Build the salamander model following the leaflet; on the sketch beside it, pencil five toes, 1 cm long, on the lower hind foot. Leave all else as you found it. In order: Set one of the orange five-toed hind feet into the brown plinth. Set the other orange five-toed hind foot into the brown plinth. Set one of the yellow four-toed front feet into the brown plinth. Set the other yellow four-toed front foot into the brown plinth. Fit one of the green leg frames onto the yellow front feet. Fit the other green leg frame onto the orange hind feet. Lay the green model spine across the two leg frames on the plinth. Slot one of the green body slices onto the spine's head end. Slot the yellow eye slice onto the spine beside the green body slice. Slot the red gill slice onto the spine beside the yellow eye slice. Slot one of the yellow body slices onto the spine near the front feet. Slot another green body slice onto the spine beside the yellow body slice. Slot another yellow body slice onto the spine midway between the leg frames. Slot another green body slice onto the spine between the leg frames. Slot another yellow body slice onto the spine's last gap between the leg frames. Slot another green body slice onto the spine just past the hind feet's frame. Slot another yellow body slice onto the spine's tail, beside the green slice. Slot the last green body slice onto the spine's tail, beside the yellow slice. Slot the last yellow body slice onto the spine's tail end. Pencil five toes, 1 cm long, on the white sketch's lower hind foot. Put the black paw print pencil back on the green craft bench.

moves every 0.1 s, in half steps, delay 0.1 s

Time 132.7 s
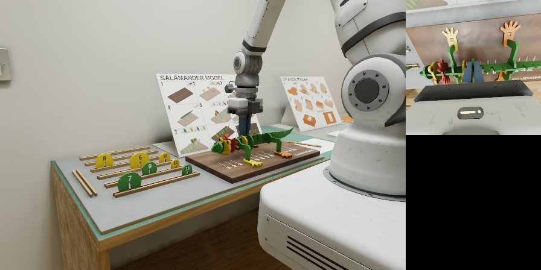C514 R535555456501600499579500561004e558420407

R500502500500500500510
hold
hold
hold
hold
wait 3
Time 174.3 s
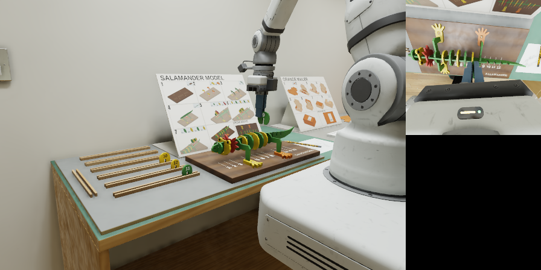C514 R553538470500600500572501569004e570417404

R534522523502516500500
R515524511
R505520503500502498500
R500514500
R498506500500500500500
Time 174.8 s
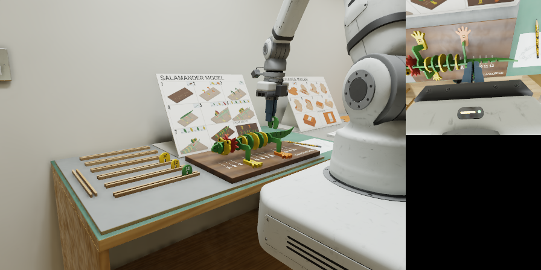C514 R559544474500600500579500561004e571419409

hold
hold
hold
hold
R500510500500502500500
R500518502498502500500
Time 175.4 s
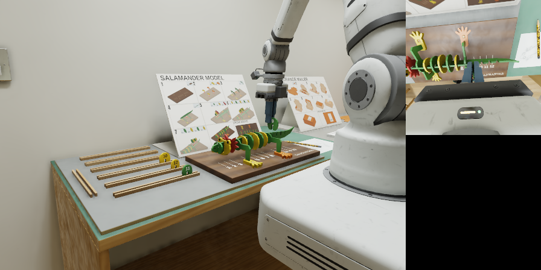C514 R559544474500600500579500561004e571419409

R500524502
R500524502
R500526500
R500526500
R500526500
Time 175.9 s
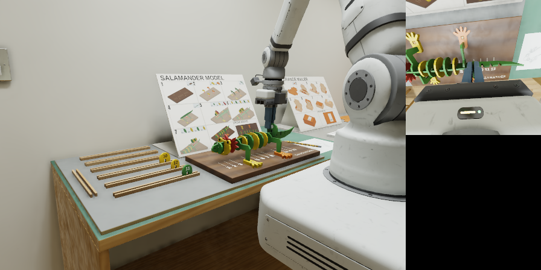C514 R559551474500600499580501560004e571422414

R500522500
R500516500
R500512500
R500508500
hold
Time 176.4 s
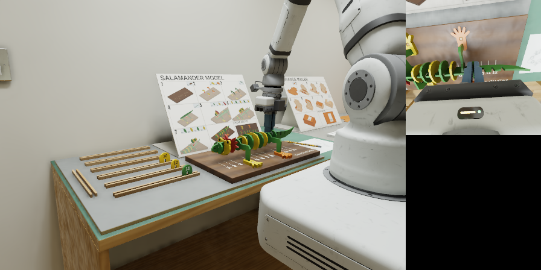C514 R559556474500600499580501560004e570424417

hold
R500500500
R500500500500500500510
hold
hold
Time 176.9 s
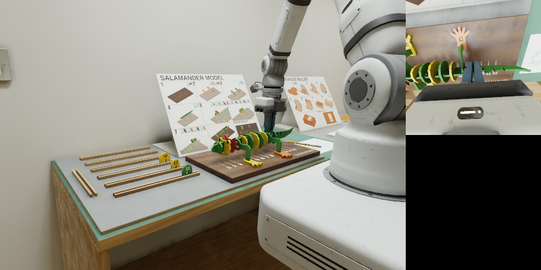C514 R559556474500600499580501560008e570424417

hold
hold
hold
R500478500
R498456499
R481438490500490500500
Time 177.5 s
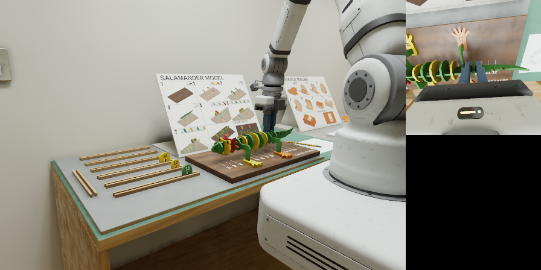C514 R559551474500600499580501560014e571422414

R461436483500480500500
R441458477500470500500
R429486472500464500500
R424502467500460500500
R422502467500460500500
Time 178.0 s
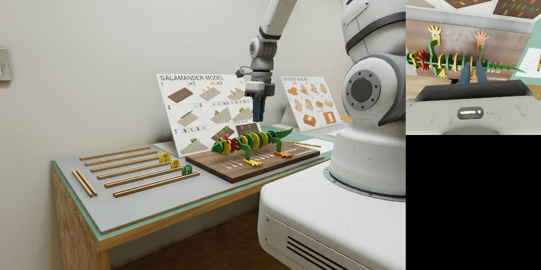C514 R544543468500600499561500580014e565418405

R422500467500460500500
R423502469500460502500
R423502469500460502500
R422502467498460500500
R422502467498460500500
